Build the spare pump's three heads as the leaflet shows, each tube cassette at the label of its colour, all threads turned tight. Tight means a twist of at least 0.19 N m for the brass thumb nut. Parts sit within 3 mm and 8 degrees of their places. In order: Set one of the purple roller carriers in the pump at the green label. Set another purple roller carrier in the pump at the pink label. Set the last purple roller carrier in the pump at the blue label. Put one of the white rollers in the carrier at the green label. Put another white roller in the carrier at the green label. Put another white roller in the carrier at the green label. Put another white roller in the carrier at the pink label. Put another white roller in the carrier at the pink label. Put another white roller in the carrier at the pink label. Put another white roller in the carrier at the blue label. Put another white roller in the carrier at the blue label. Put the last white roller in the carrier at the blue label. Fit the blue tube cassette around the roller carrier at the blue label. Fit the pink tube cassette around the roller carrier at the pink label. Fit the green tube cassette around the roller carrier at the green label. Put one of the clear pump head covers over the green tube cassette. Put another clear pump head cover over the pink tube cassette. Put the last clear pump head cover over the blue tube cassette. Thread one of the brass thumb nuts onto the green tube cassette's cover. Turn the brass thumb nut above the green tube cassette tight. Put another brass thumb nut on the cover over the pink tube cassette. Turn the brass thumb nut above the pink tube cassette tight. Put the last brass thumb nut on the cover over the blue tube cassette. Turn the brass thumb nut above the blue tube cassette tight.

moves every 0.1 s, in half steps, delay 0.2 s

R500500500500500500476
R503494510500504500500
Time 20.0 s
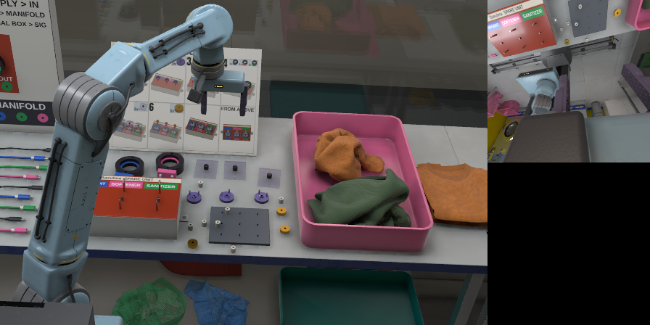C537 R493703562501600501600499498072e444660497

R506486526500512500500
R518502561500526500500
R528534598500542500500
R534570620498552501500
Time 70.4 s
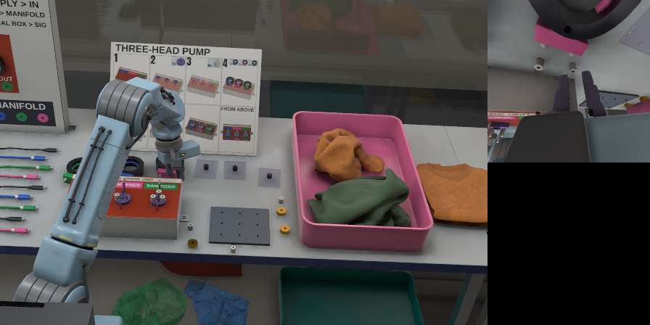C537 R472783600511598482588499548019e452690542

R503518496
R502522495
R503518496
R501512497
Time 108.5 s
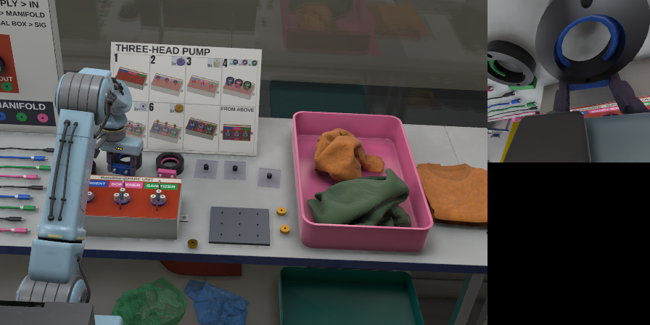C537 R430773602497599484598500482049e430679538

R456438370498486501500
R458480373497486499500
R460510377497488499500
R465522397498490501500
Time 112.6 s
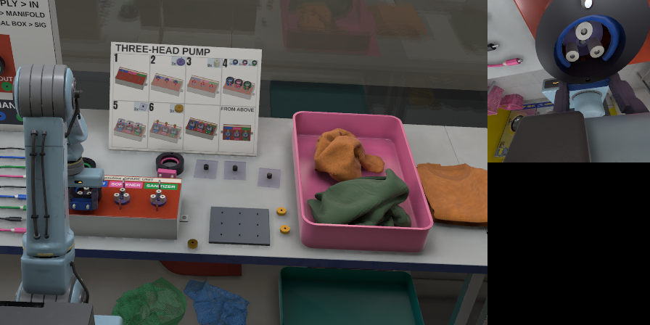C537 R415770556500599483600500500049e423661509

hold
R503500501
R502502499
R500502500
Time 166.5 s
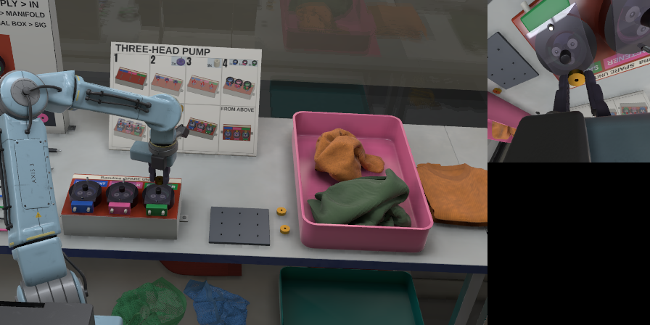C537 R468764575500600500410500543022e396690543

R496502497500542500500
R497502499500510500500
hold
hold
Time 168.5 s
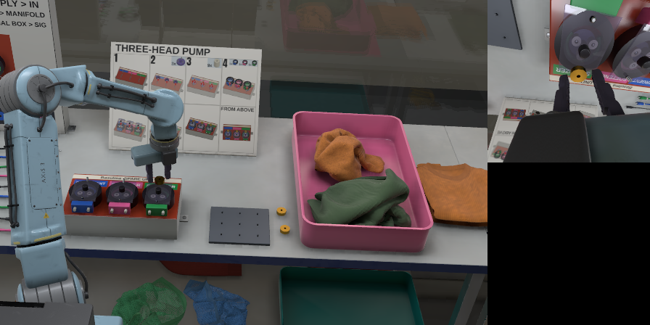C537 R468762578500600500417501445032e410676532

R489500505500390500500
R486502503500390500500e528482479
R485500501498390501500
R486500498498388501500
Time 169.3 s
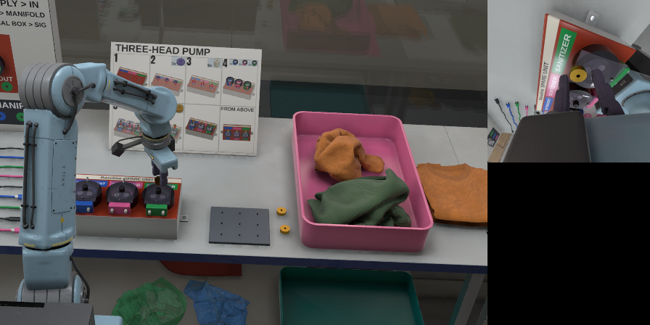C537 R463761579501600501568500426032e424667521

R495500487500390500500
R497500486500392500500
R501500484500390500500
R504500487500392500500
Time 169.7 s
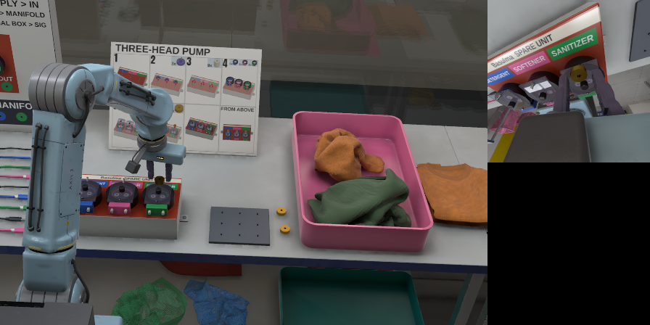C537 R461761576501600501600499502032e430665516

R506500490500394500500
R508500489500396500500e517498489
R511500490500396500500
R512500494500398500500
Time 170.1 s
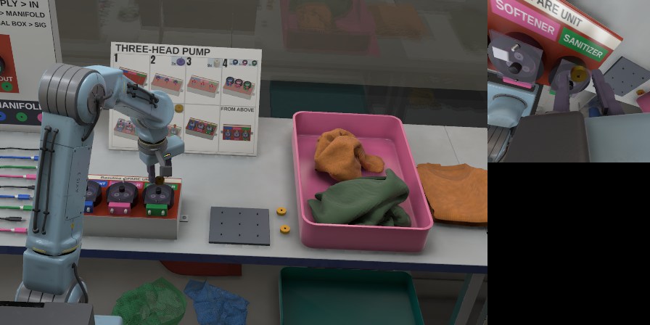C537 R463761573501600501567499574032e434664513

R513500495500398500500
R513500498500396500500
R513500503500396500500
R513506504498394501500
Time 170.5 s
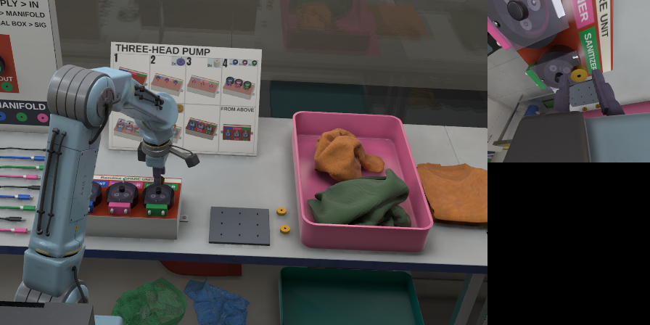C537 R465761572501600501495499600032e439663511

R512514505498394501500
R508514507500420500500
R503506505500464500468
R497500504
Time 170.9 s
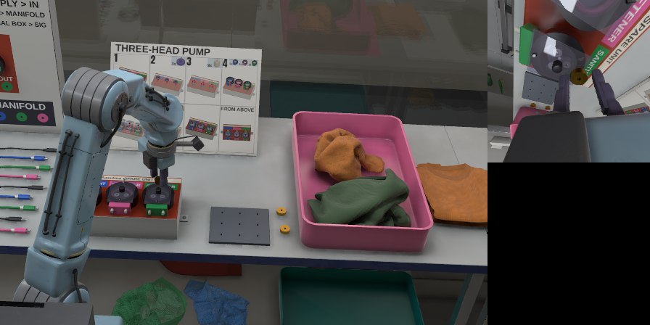C537 R468764573501600500430500571032e445665511

hold
hold
hold
R499500498500530500500
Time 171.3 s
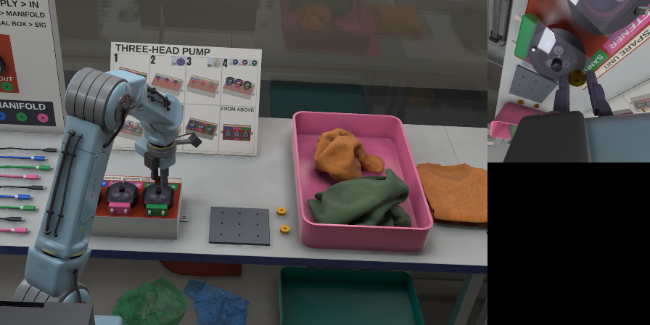C537 R467764574501600500427500569024e446665511

R494500496500574500500
R491500496500600500500
R489500497500606500500
R488500499500606500500
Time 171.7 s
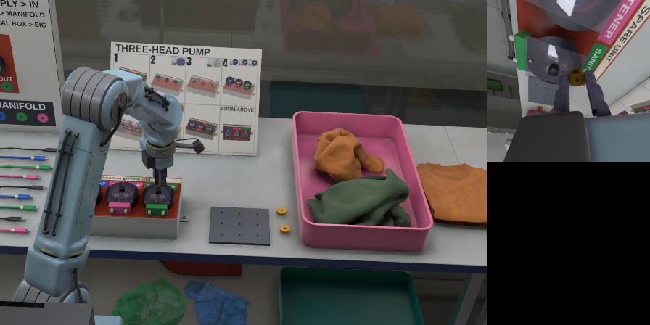C537 R466764573500600500466500594022e443665512

R489500501500610500500
R490500503500606500500
R489500505500608500500
R492500506499608498500
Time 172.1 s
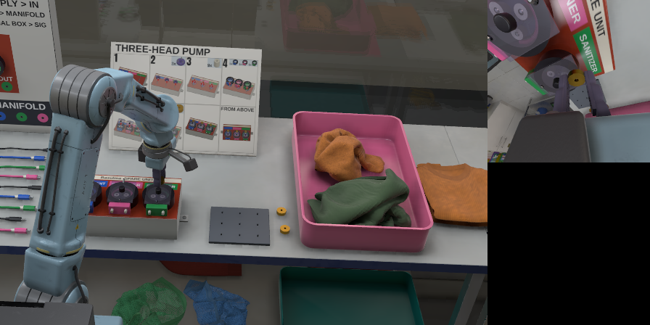C537 R464764573500600501546499589022e437664513

R493500508499610498500
R494500510500608500500
R497500511500610500500
R499500512500612500500
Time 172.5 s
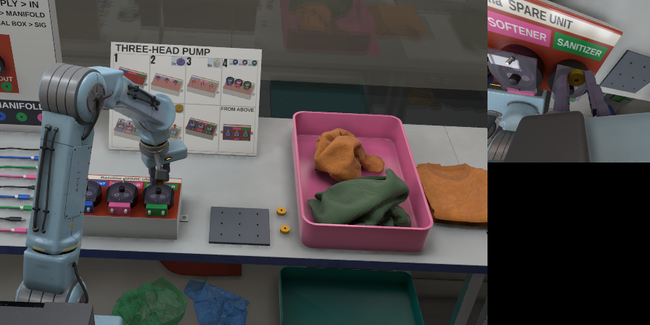C537 R463764575500600501596500526022e432665516

R501500511500612500500
R503500510500612500500
R506500508500614500500e465512524
R508500507500612500500
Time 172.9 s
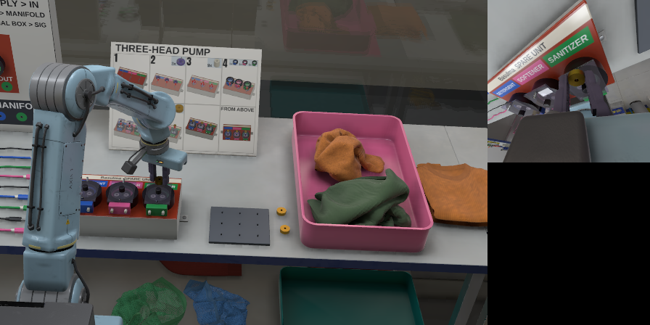C537 R463764578500600501583500444022e427667520

R510500506500614500500
R511500503500614500500
R512500501500612500500
R511500499500610500500
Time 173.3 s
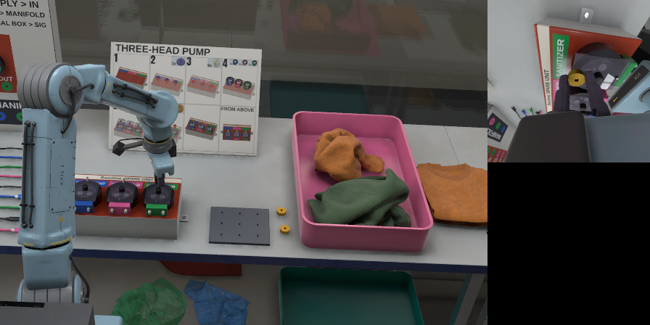C537 R465764579500600501511501401022e419670526

R509500495500610500500
R508500494500614500500
R507500492498612501500
R506500490498612501500e454534533
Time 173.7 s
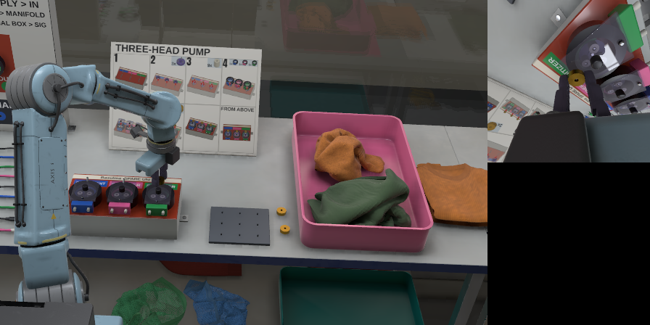C537 R467764578500600501432501427022e412674531

R503500489500612500500
R501500488500614500500
R498500487500612500500
R496500488499614498500
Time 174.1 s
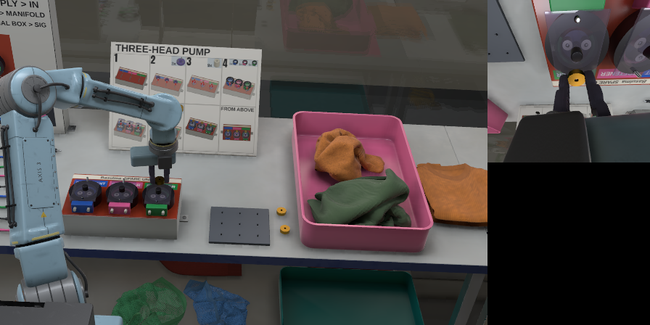C537 R468764576500600501400500504022e402682538

R495500489499612498500
R494500492500600500500
R495500496500558500500
R497500499500520500500
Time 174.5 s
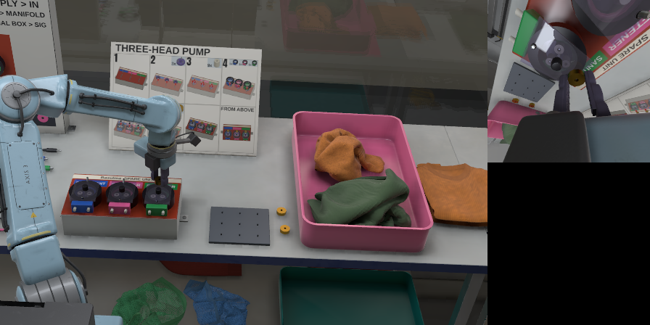C537 R467764574500600501435499576022e393694545

hold
hold
R499500498500500500510
hold
hold
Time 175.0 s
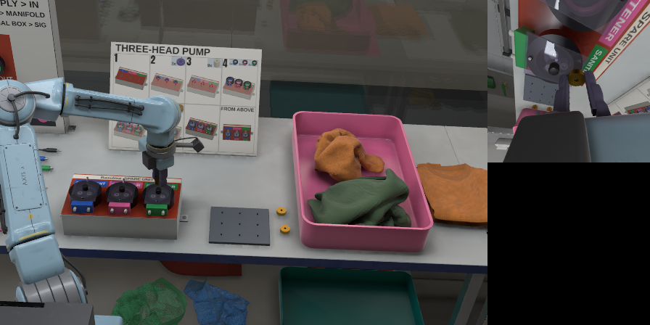C537 R467764574500600501443499582022e391695546

hold
hold
hold
R500498500
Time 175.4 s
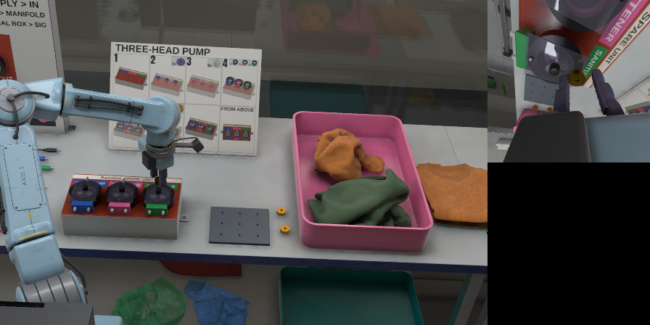C537 R467764574500600501443499582032e391695546

R502490499
R505484497500488500500
R507488501500446500500
R508496507500406500500
R508498512500390500500
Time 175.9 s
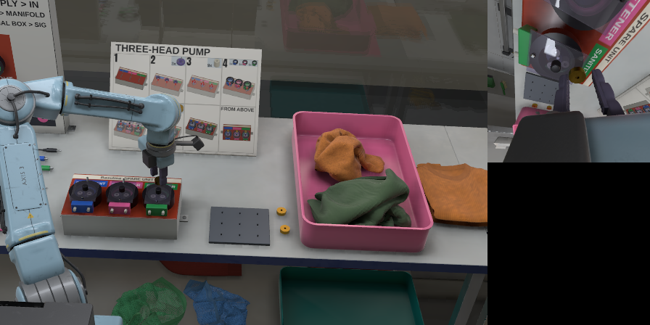C537 R467762573500600501435500576032e394691543

R505500513500386500500
R501500515500388500500
R498500514500390500500
R496500513500388500500
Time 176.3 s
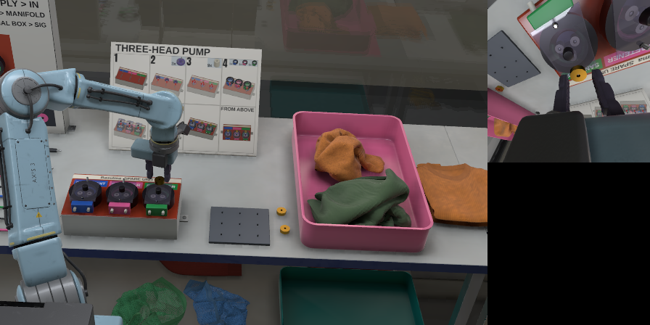C537 R469762576500600501400500502032e404680536

R493498513500388500500
R489498510500386500500
R488500508500386500500
R487500505500386500500
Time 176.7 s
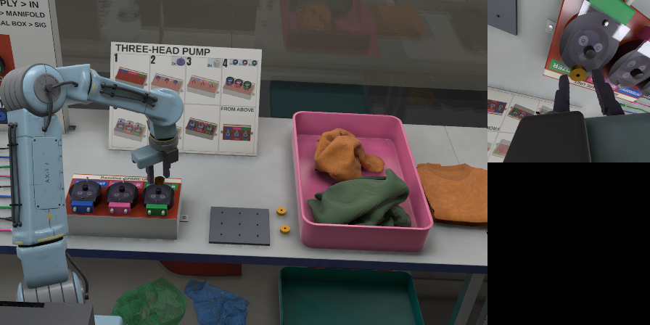C537 R468761579500600501432501427032e414673529

R486500503499388498500
R486500498499388498500
R487500496498388501500
R487500493498386501500e523488479
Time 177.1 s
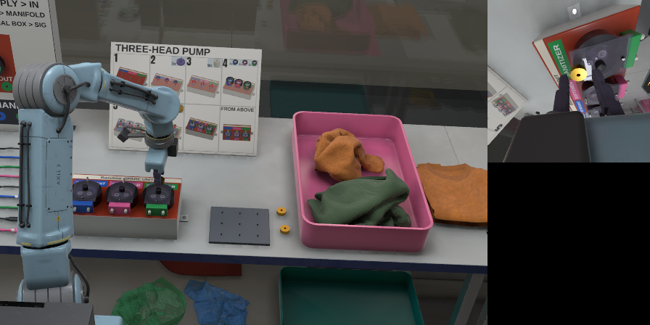C537 R465761580501600501512501401032e421669524

R488500490500388500500e520488478
R492500488500388500500e522488477
R495500487500388500500
R497500486500392500500
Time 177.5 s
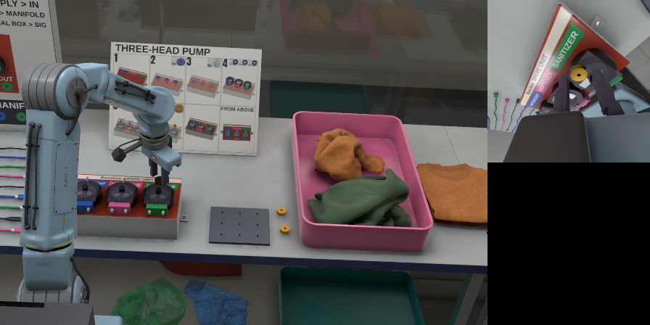C537 R462761578501600501584500445032e426666519

R500500487500392500500
R503500487500394500500
R505500488500392500500
R507500487500394500500
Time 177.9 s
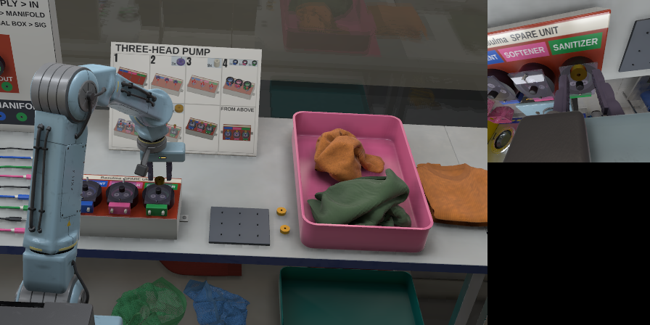C537 R462761575501600501597499526032e432664514

R509500491500398500500
R510500493500398500500
R512500494500400500500
R514500497498396501500
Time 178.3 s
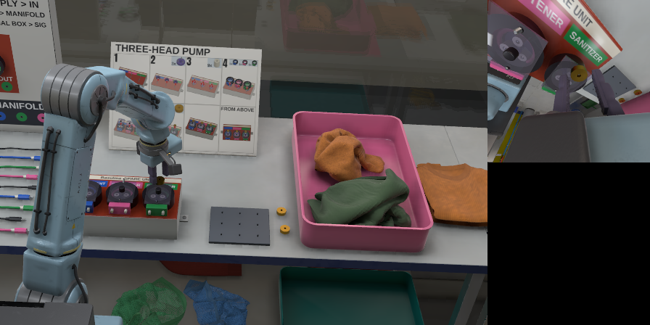C537 R463761573501600501549499587032e437663511

R514500502498396501500
R513504504500396500500
R512512505501396502500
R510516506501408502500
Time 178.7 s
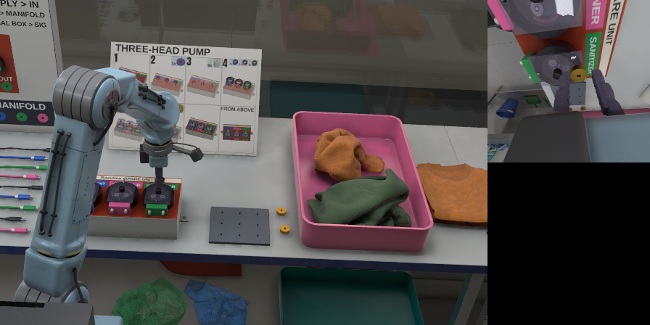C537 R466762572501600500472500596032e443664510

R504510507500446500500
R497502504500482500468
hold
R500500500
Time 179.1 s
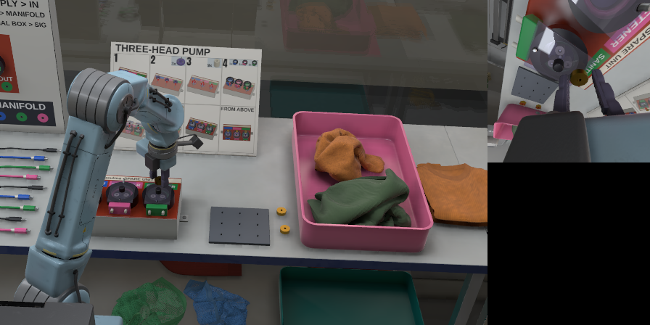C537 R468764574501600501427500568032e446665511

hold
hold
hold
R500500500500514500500
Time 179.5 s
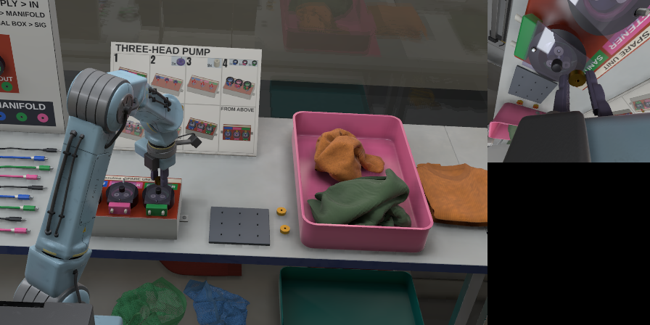C537 R467764574500600501427500568024e446665511

R496500497500554500500
R492500497500592500500
R489500497500606500500
R489500497500608500500
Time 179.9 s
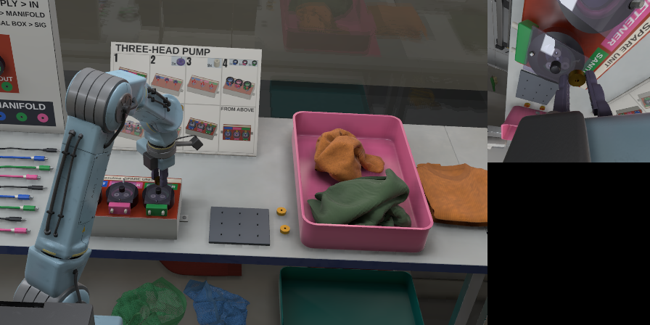C537 R467764574500600501449500586023e444665512

R488500499499608498500
R489500501499608498500
R490500503500606500500
R491500505500608500500
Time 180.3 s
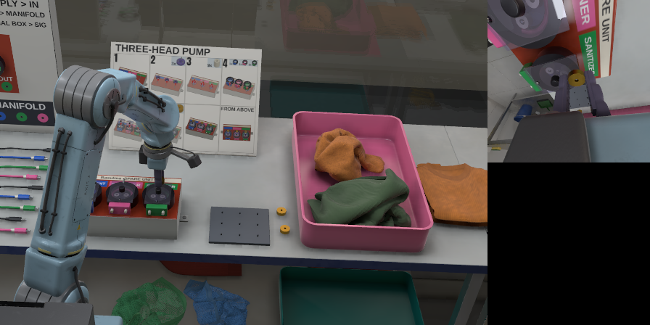C537 R465764573500600501528499596022e438664513

R492500506500608500500
R493500508500610500500
R496500509500608500500
R498500510500610500500e468508521
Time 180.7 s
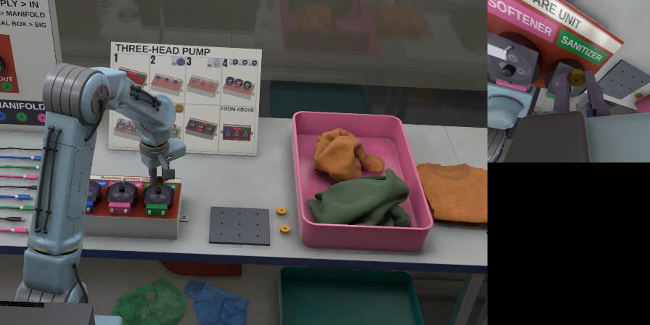C537 R463764575500600501590499544022e433665516

R501500511500612500500
R503500510500612500500
R505500509500614500500
R506500508500612500500
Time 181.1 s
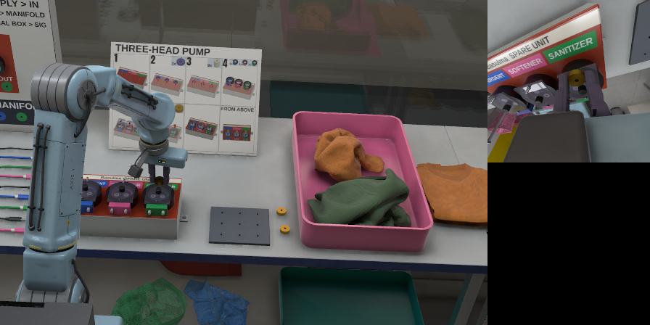C537 R463764577500600501593500462022e427667520

R507500505500614500500
R509500504500614500500
R510500502500612500500
R509500500500614500500
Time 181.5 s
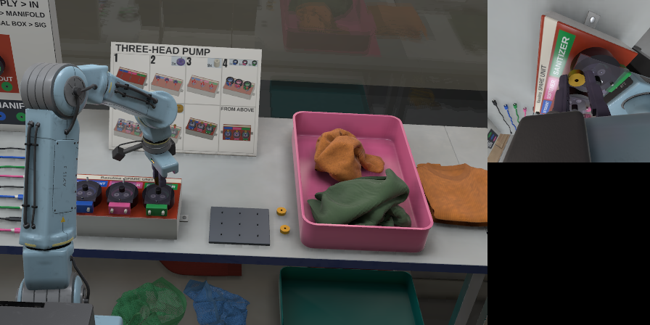C537 R464764579501600501532501405022e421670525

R510500497500612500500e462522526
R509500495500614500500e459524530
R508500494500612500500e460526527
R504500491500612500500e458528528
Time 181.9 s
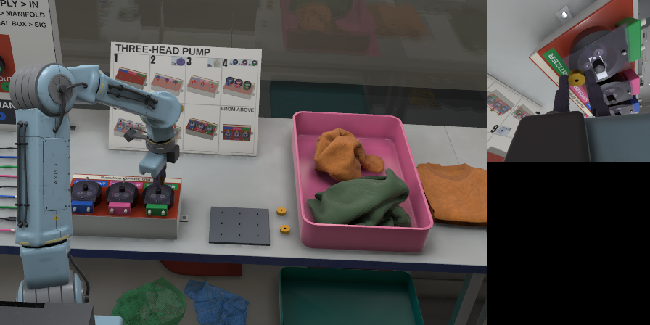C537 R467764578500600501447501415022e413674531

R503500489500614500500
R502500490500614500500
R499500489500614500500
R497500490500614500500
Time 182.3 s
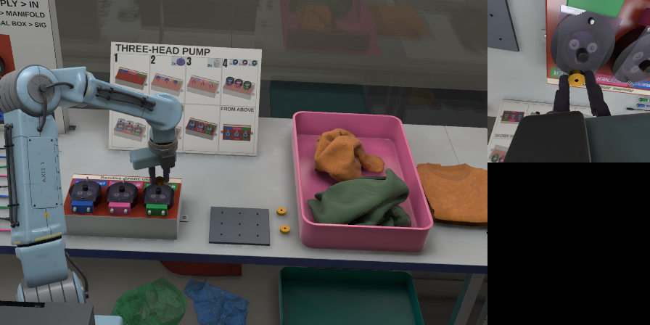C537 R468764576500600500401500484022e403681537

R495500489500612500500
R493500490500612500500
R493500495499576498500
R496500497499532498500
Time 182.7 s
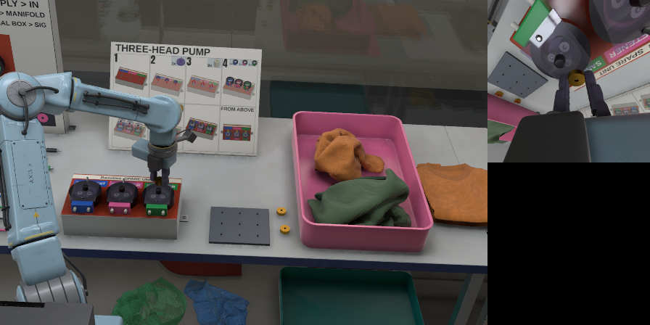C537 R467764574500600501424499565022e394692545

hold
hold
R500500500500498500510
hold
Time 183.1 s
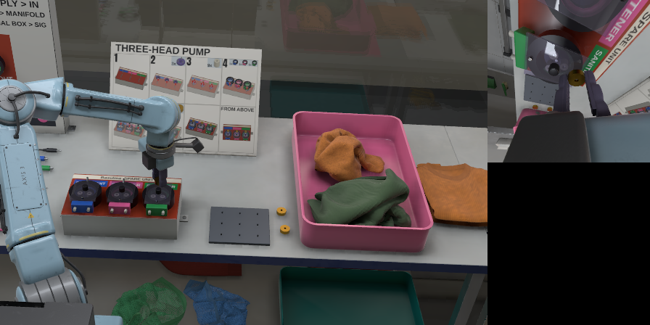C537 R467764574500600501443500582022e392695546

hold
hold
R500498500
R501488497
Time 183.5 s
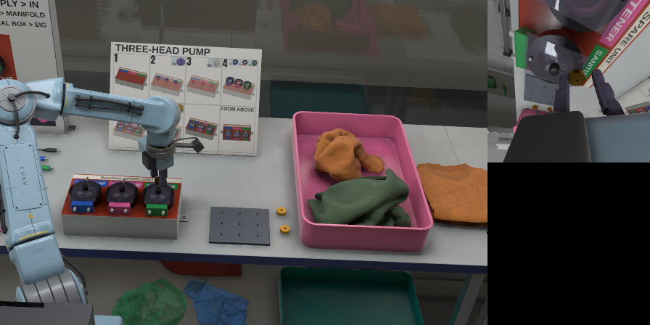C537 R467764574501600501443500582032e392695546

R503482496500484500500
R507488501500442500500
R511498508498402501500
R509500513500386500500
